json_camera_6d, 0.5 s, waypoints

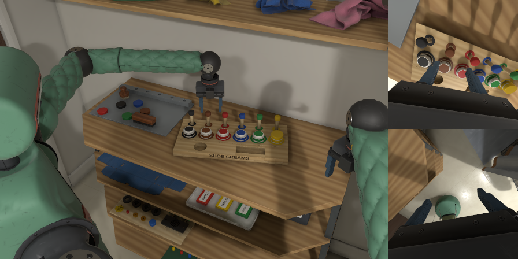R 391 142 923, 5 79 61, 54 49 -68, 110. L 69 -85 1494, 6 79 61, 100 -1 -8, 63. Camera 1773, -5 -79 -61
{"right": {"position": [0.391, 0.142, 0.923], "rotation": [0.837, -0.365, 0.408, 0.545, 0.487, -0.683], "gripper": 0.110}, "left": {"position": [0.069, -0.085, 1.494], "rotation": [0.056, -0.614, 0.787, 0.997, -0.014, -0.081], "gripper": 0.063}}

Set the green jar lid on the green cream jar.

{"right": {"position": [0.390, 0.142, 0.923], "rotation": [0.837, -0.365, 0.408, 0.545, 0.486, -0.683], "gripper": 0.110}, "left": {"position": [-0.119, -0.110, 1.560], "rotation": [-0.064, -0.605, 0.793, 0.996, -0.085, 0.016], "gripper": 0.063}}
